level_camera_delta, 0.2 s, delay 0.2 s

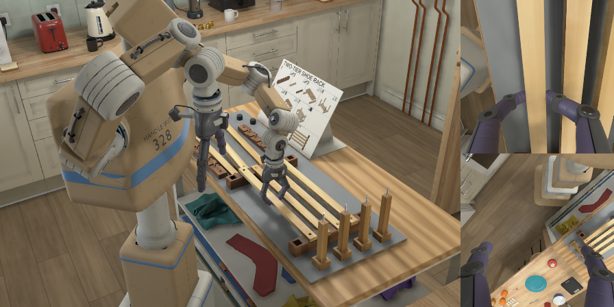R -70 635 967, 0 100 0, 29 0 96, 126, tips 0 -74 146, 0 74 147. L 99 1095 1444, 0 100 0, 89 0 47, 21, tips 0 17 145, 0 -20 146. Base. Camera 1161, -3 53 85, 100 5 0

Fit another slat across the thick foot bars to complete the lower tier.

R500500500i500500500 L500502501500500500485t500470484i500547469 B500500500
